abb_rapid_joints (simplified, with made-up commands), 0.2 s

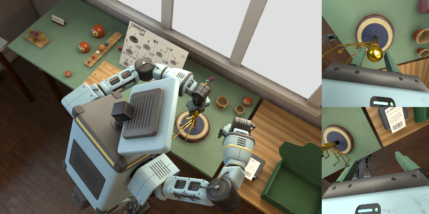R joints -2 133 31 106 127 -79 33, 447 -340 301, -1 0 -100, 0 -100 0, 110. L joints 118 -2 -88 72 -87 93 147, 499 -79 188, 1 0 -100, 95 -31 1, 54. Torso joints 435. Base. Camera -150 -503 1635, 32 35 -88, 76 -65 2
T_ROB_R: MoveAbsJ [-2.3,132.8,31.0,105.7,126.8,-79.3,33.1], v10, fine, tool0;
T_ROB_R: g_MoveTo 110.0;
T_ROB_L: MoveAbsJ [118.1,-2.3,-88.1,71.9,-86.6,92.9,146.5], v10, fine, tool0;
T_ROB_L: g_MoveTo 53.8;
Set_torso [434.9];
Set_base [0.0,0.0,0.0];

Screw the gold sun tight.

T_ROB_L: MoveAbsJ [118.2,-2.1,-88.1,72.1,-86.3,92.5,162.5], v10, fine, tool0;
